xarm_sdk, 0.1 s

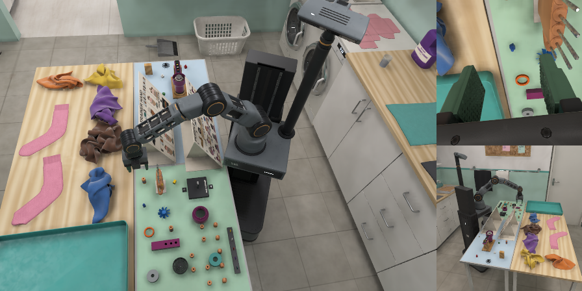R 380 -443 229, 0 -1 -100, -45 89 -1, 60. Base. Camera 931 -28 1347, -56 -8 -83, -25 97 7
arm.set_servo_cartesian([379.8, -442.9, 228.8, -179.6, -0.4, -153.2])
arm.set_gripper_position(541)
base.move(0.0, 0.0, 0.0)

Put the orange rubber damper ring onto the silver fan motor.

arm.set_servo_cartesian([427.5, -419.3, 184.7, -179.5, -0.2, -153.1])
base.move(0.1, 0.0, 0.0)
